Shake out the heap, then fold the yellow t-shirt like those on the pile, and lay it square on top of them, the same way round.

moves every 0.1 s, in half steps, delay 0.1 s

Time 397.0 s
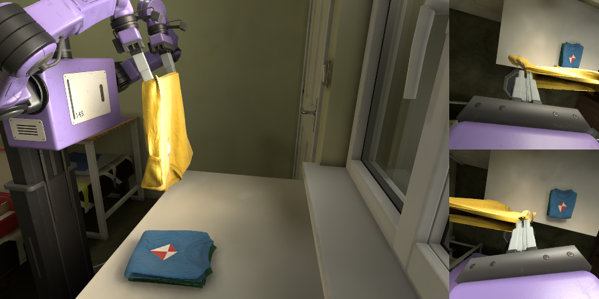C519 R450515448532595505521499402003e418493368 L457516498529595485482490402003e440496584

hold
hold
hold
hold
hold
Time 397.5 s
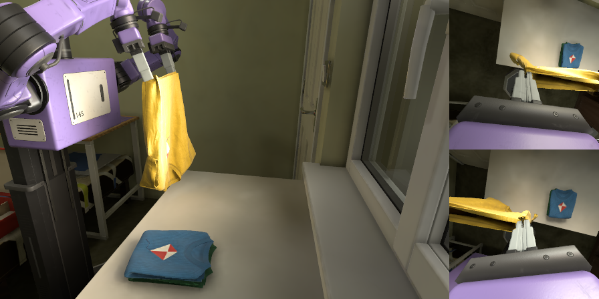C519 R450515448532595505521499402003e418493368 L457516498529595485482490402003e440496584

hold
hold
hold
hold
hold
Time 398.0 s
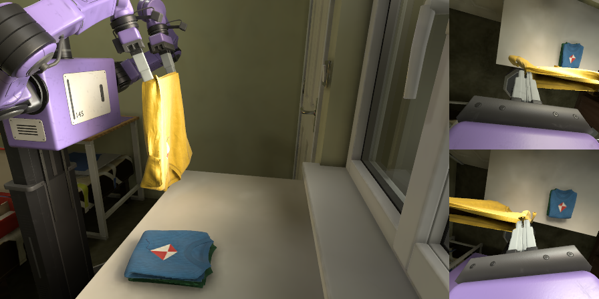C519 R450515448532595505521499402003e418493368 L457516498529595485482490402003e440496584

hold
hold
hold
hold
hold
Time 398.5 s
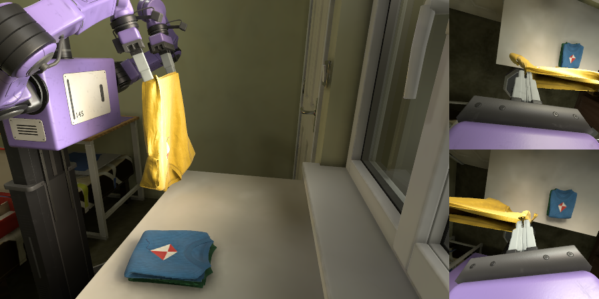C519 R450515448532595505521499402003e418493368 L457516498529595485482490402003e440496584

hold
hold
hold
hold
hold
hold
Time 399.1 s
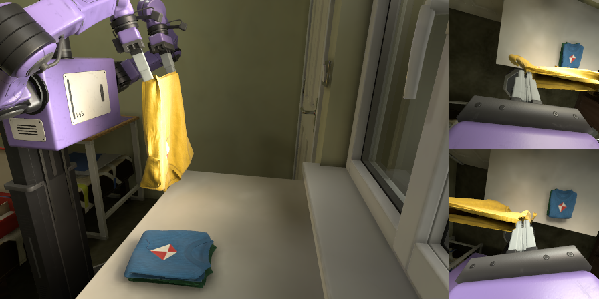C519 R450515448532595505521499402003e418493368 L457516498529595485482490402003e440496584

hold
hold
R496500500 L497500501
R479500499500500507500 L481500500501500505500
R457502498502502515500 L463502499503502514500
R429504497503504525500 L437504500505504526500
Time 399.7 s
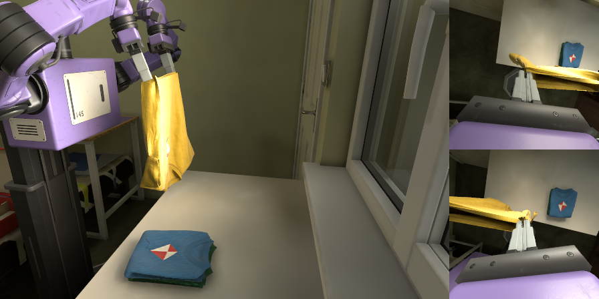C519 R447515448529596506521500402003e417492367 L455516498526595485482490402003e440495584

R407506496506506534500 L419506498506506534500
R403510495507506539500e476492481 L417508499507506539500
R411512496508506542500 L424510499508506542500
R438518495508504537500 L445516498508504537500
R462528494505502531500 L465526496507504532500
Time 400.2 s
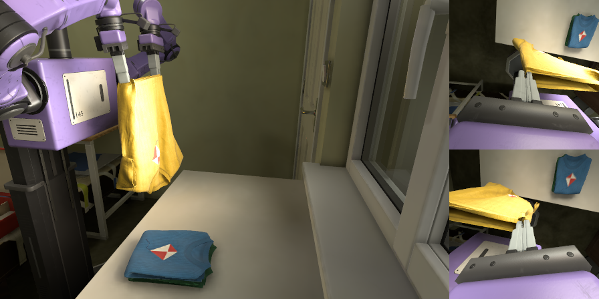C519 R430517447506599509516508402003e413490364 L441518498502599489481490402003e439492583

R482548491505502524500 L481546493505502524500
R491568492502502515500 L491566492502502515500e519534500
R495588492503500511500 L495586492503500511500e521544503
R497598493502500508500 L499598495502500508500e520552505
R499600495502500508500 L500600496502500508500
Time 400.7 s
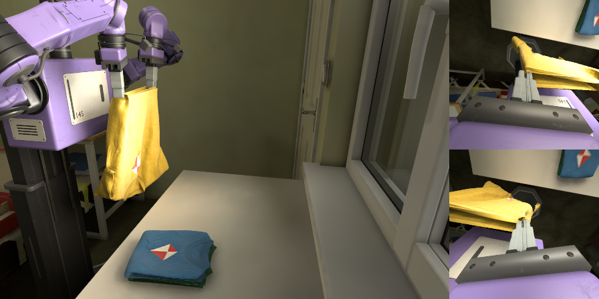C519 R428531446494599512514513402003e414499361 L438531497490599492481490402003e443498582

R501596494500500507500 L502596497500500507500
R510584494501500503500e508560491 L509584496499500502500
R522572494499500497500 L521574496499500495500
R537564492498500492500 L539564493499500490500
R553560490497500489500 L555560491497500489500
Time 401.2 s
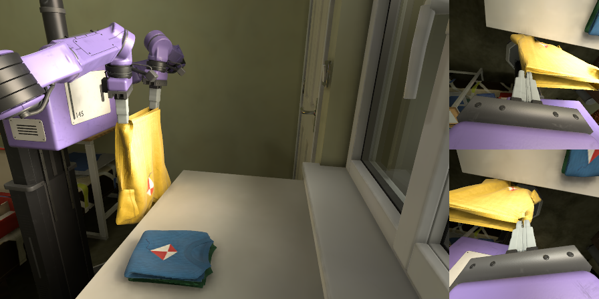C519 R431548445493599512514513402003e416511359 L441547496489599491481489402003e445506583

R568556487498500487500 L570556488497500489500
R579552484498500487500e508546502 L580552487498500487500
R586550484497500486500e509546505 L588550485498500487500e518534490
R589550483497500486500e513546505 L589550483498500487500e519536488
R587550482497500486500e509544508 L588552485498498487500e517536487
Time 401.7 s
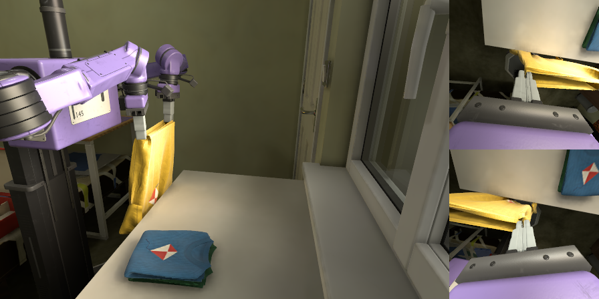C519 R446558442501599510515510402003e417520359 L456558493496599490480489403003e448513581

R585552483497500489500e508544510 L584552487498498487500e513534489
R579552484497500489500e508542510 L582552488497500486500
R575554487497500489500e507544509 L576552490497500486500
R573554490498500487500 L575554491498500487500
R573554490498500487500 L572554492498500487500
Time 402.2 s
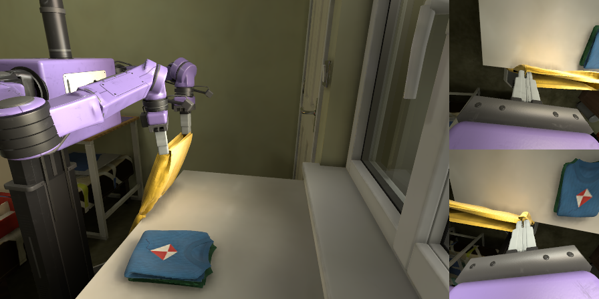C519 R461569440508599509515508401003e419528361 L472569490504599488479489403003e451519579

R571554491498500487500 L572556492498500487500
R572554489497500489500 L572556492498500487500
R572554489497500489500e508542519 L574554493498498487500
R573554490497500489500e508544521 L574552493497498489500
R572552492498500487500 L576552494497498489500
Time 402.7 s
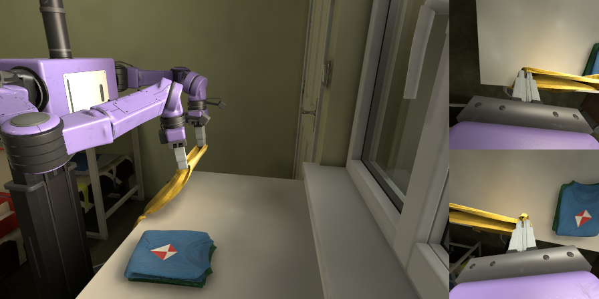C519 R475580438514599507516505401003e421536365 L485580489511599487479490403003e453525576

R575550491498500487500 L575552491497500489500e511536478
R573550490497500489500 L575552491497500489500
R574550489497500489500 L575550491497500489500
R576550490497500489500 L577550492497500489500
R576548490499500490500e512528531 L577548492499500490500
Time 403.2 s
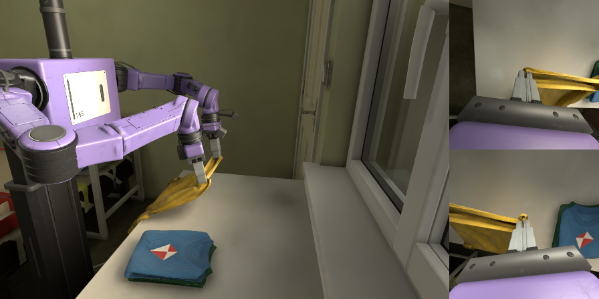C519 R489591436521598506516503401003e423542370 L500590487517598485478489403003e456531571

R576548490499500490500e514528534 L577548492499500490500
R574544489499500490500e514526534 L577546492499498490500
R564540490498500492500e514520532 L567540493498498492500
R553530492 L554530495498498492500
R534518494499500495500 L534518497
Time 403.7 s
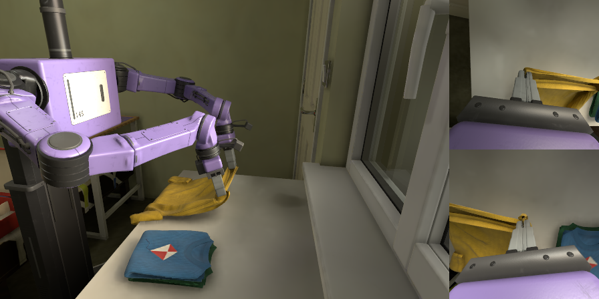C519 R503599435526596505517501401003e426547376 L513599485522596485477490403003e458535565

hold
hold
R503498499
hold
hold
hold
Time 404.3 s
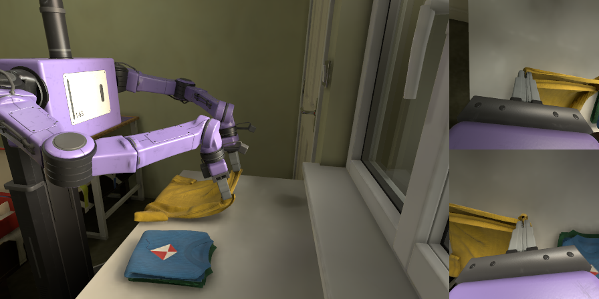C519 R505600434528596505517501401003e426547377 L516601485523596484478490403003e458536564

hold
hold
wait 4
R508508498 L509506501
R517516499499500497500 L519514500501500498500
R532528498498500496500 L532528498500500496500e503518483
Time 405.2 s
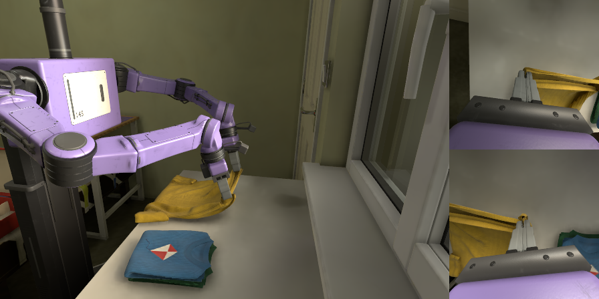C519 R506601434528596505517501401003e427547378 L516601485524596484478490403003e459536563

R541538497499500495500 L543538498500500493500e503524479
R547544495498500492500 L548546498498500492500e503528476
R549548496498500492500 L550548498498500492500e502526473
R549550496497500489500 L549550499497500489500
R549550496497500486500 L548550498498500487500
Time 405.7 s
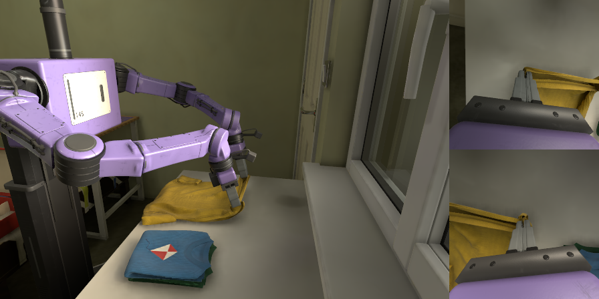C519 R514609434531595504517499401003e429550384 L525609485527595484477490403003e459541558

R543544495497500486500 L540544499498500487500
R533534496498500487500e501518522 L532536498498500487500
R521522496 L522522499
R510512499499500495500
hold
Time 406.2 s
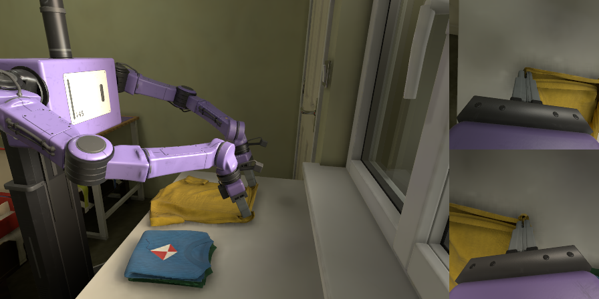C519 R521616433538592503516497401003e430552388 L532616484534592482476491403003e459544555

hold
hold
R501500498500500500510
R501502498497504501500
R499504497495508501500
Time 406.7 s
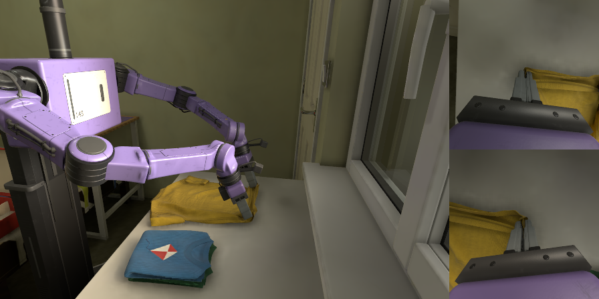C519 R521617433539592503516496401013e430552389 L532616484535592482476491403003e459544555

R499506497490512501500
R498508496486516503500
R500508493486518503500
R499506490486522503500
R499506483487522502500
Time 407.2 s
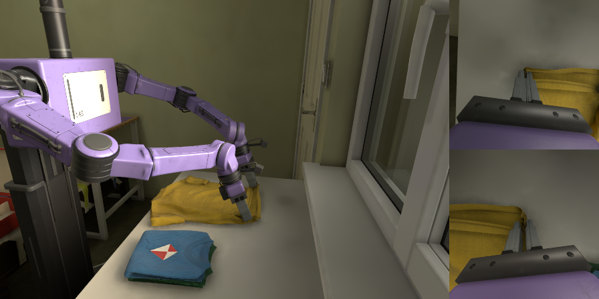C519 R521618432537593491505488401013e432552393 L532616484535592482476491403003e459544555

R497506477487524502500
R497504475488524500500
R498504473488524500500
R498504468488522500500e501504510
R498504468491520499500
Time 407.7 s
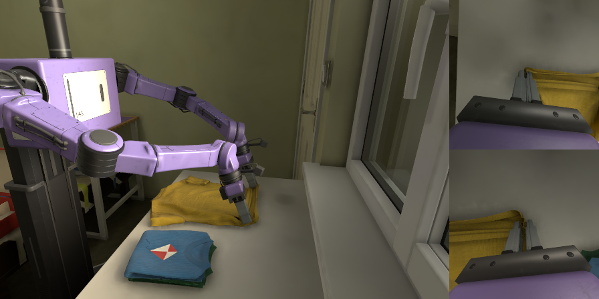C519 R521618428534592478490481402013e433551396 L532616484535592482476490403003e459544555

R497504470493518500500
R497504475495514501500
R497504482
R498506487497504501500
hold
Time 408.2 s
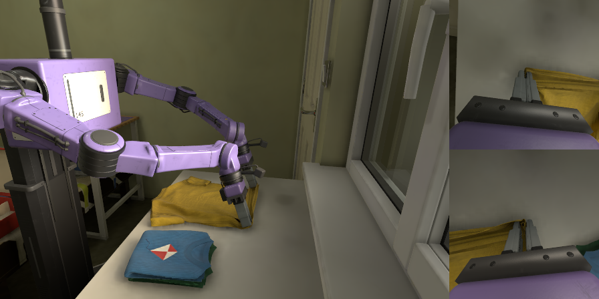C519 R521618424532591473481478404014e433551396 L532616484535592482476490403004e459544555

hold
hold
R499496497503498499509 L502496504502500501517
R501488498507496500500 L506492506
R500486500
R501484503507498500500 L503490499499500502500
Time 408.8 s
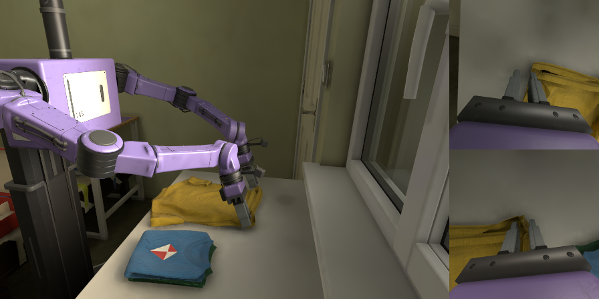C519 R521617424532591476482481404023e433550394 L532615485534592483476491403021e460544555

R501466503512496500500 L500470500500500504500
R498444503520494502500e493488465 L499448502500500507500
R488432500523494504500e487488455 L491438507500500507500e503476514
R473436498522496506500 L478440513501500510500e497478524
R452446495521498508500 L460448528500502512500e490478543
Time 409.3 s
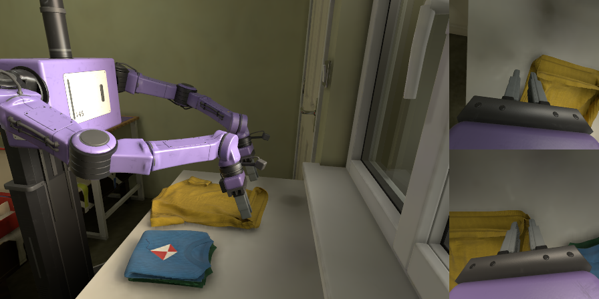C519 R519607424531594487485492401023e431549387 L531607485531594483476490403021e460540557

R432454492519500507500 L445454542499502513500e483476560
R415460491518500509500 L427464552499502513500e472480574
R403468491518500509500 L419470554499502513500e465482577
R402478493517502510500 L416478550499500513500e465482570
R404486496516502512500 L417486546499500513500e465486563
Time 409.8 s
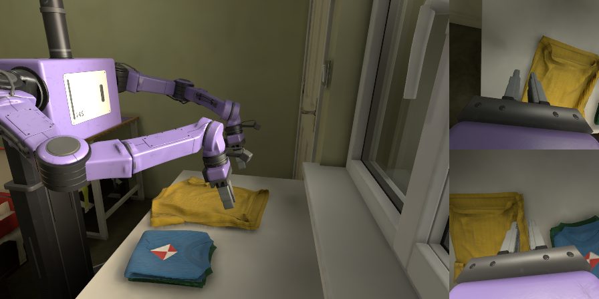C519 R505600423527596498486502401023e424548375 L520600494523595482476487404021e456537568

R408492498514502511500 L418492540499500513500
R409496499513502513500 L417496537499500513500
R408496501513502513500 L416496536501502514500
R407498503512502512500e453496458 L414496535501502514500
R406498505512500512500e451500461 L412498534501502514500
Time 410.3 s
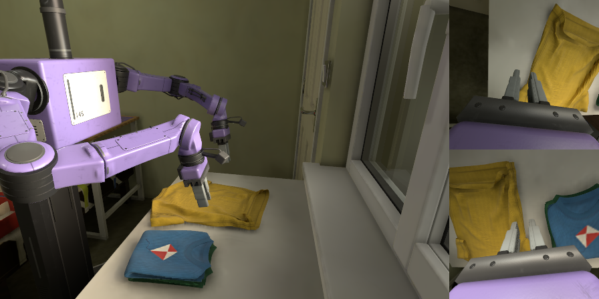C519 R488598422521598507484511402023e414548363 L504598501515597481477485404021e449534579

R410500507512500512500 L413500532499500513500
R421500507510500511500 L424502527500500512500
R435502508508502510500 L438502519499500509500
R457502505 L461500511500500507500
hold
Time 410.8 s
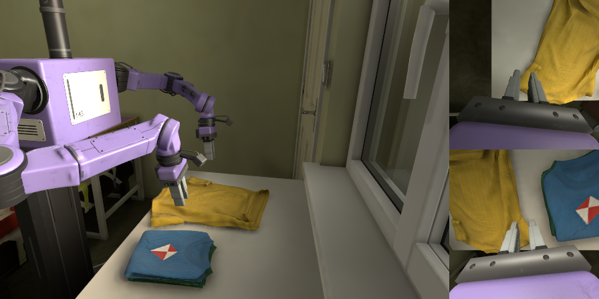C519 R471598424514598514482517403023e405547356 L488598507508598481478483404021e441531588

L492500502
hold
hold
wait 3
R499500497
R500500493
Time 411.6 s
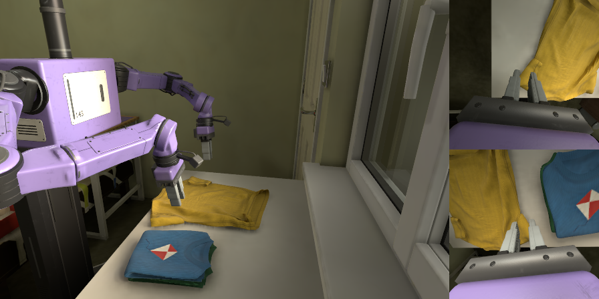C519 R470598424513598515482517403023e404547355 L487598507507598481479483404021e441531589

R499500490
hold
R499502495
hold
hold
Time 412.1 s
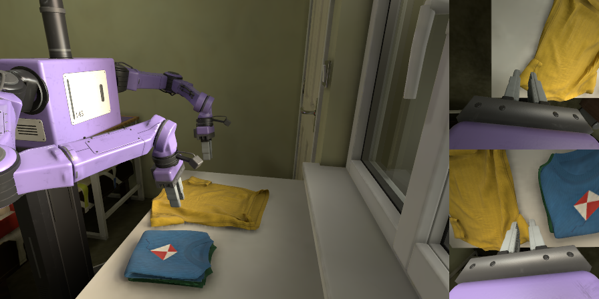C519 R470598422513598515482517403023e403546355 L487598507507598481479483404021e441531589

hold
R493504503499494502505 L492504493502502501513e503510495
R484508507498490503500 L484510484506502501500
R472516511497482505500e498510503 L473518472510504503500
R464524513496476507500e498512503 L464524462512504503500
R462532512493472508500e499516506 L461530460516504505500
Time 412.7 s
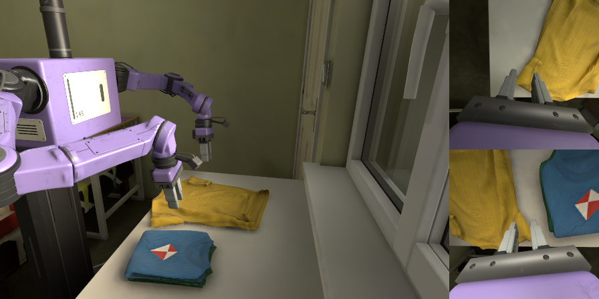C519 R467600423511598514488515402028e403547355 L484600504505599484477486404034e443533586

R462538512492470509500e502516508 L462532463516504505500
R466542510492470509500e503518511 L466536468516504505500
R471544510492470509500 L469540474516506505500
R474546508495472509500 L473544479516506505500
R479548504495474509500 L478544482514504504500
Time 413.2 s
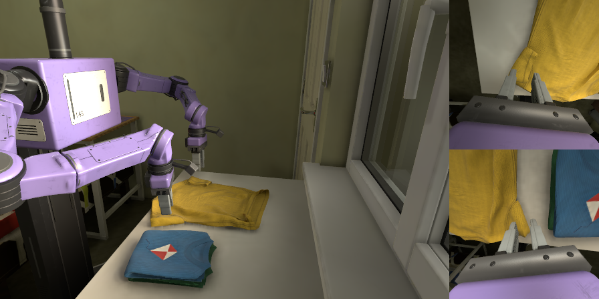C519 R460608426502599510507510401028e404551357 L477607498502600495475495403034e450536578

R485554502497482505500 L484548488
R489556503 L489550491
R493550500e492524509 L491546495
R497540501 L497536498
L497524501
